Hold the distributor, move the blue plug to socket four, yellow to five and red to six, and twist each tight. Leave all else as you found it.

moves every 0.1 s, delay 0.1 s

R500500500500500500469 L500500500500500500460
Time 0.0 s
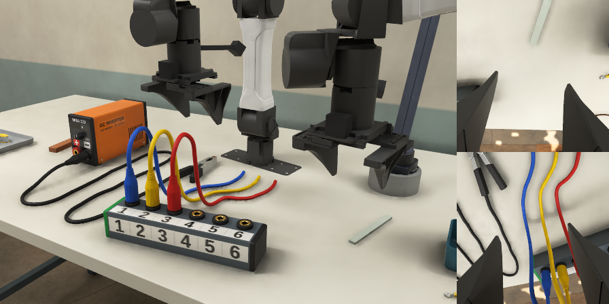C521 R488557444501600501575499434075 L549567397502600501576499435075

R498495499498499501500 L495498496502499504460
R495488497495499503500 L488495490505498510460
R492483495492496505500 L480494485509496518460
R490480493491494506500 L474493482513494524467
R488484492493492505500 L470494482515493528500
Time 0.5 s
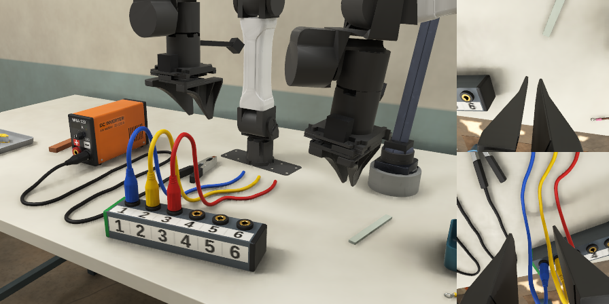C521 R487554443498600496577499436044 L543567394488599508577515438001

R486490490496491503500 L469494484516493529500
R485494490498490501500 L470495486516493529500
R484495490499490501500 L472496487516493528500
R484495490498489501500 L472498488517492528500
R483495490497489502500 L472502490518492528500
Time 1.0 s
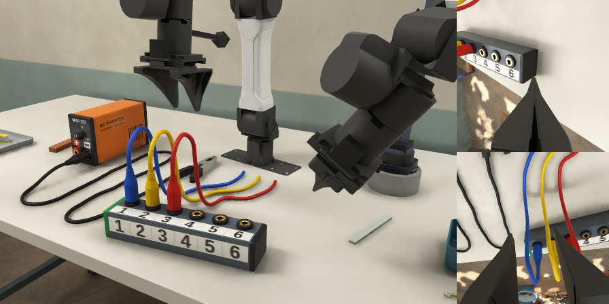C521 R481551440495599491585499447044 L530567387449582526569557455000

R483496490498490502500 L470505491518492527500
R483497490498491502500 L468508491517493526500
R484498489498492501500 L467506492514495522500
R483498489498494501500 L469504495510498515500
R486498490499496501500 L478501498506500508500
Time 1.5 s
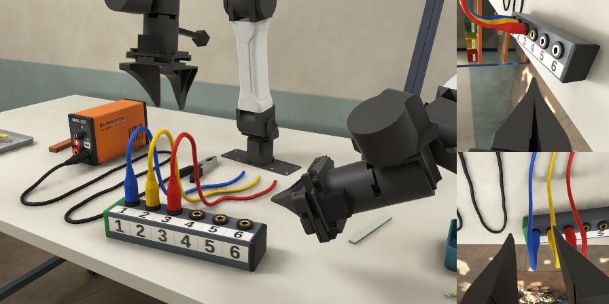C521 R474549436493599487592501460044 L514568383417544535539590480000

L488503498
L494501499502500501500
L496499499
L497498499
hold
